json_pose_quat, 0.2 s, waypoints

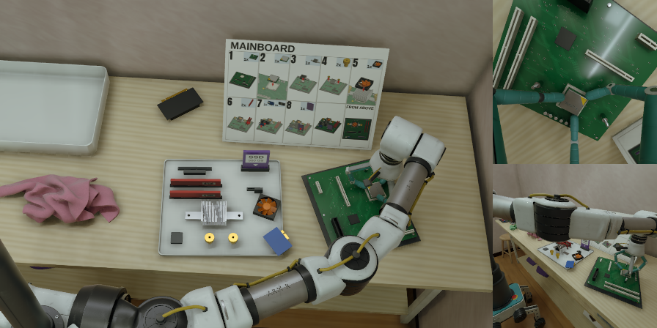R 598 -628 5, 0 0 -100, 90 43 0, 42, tips 0 -26 167, 25 13 167, -24 13 167. Base. Camera -183 -371 1472, 48 6 -88, 17 -99 3
{"arm": {"position": [0.598, -0.628, 0.005], "rotation": [0.001, -0.532, -0.847, 0.000], "gripper": 0.042, "thumb": [0.000, -0.026, 0.167], "index": [0.025, 0.013, 0.167], "middle": [-0.024, 0.013, 0.167]}, "base": [0.000, 0.000, 0.000]}

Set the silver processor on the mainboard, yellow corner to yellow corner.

{"arm": {"position": [0.597, -0.627, 0.005], "rotation": [0.002, -0.543, -0.840, 0.000], "gripper": 0.027, "index": [0.020, 0.013, 0.166], "middle": [-0.021, 0.014, 0.167]}}
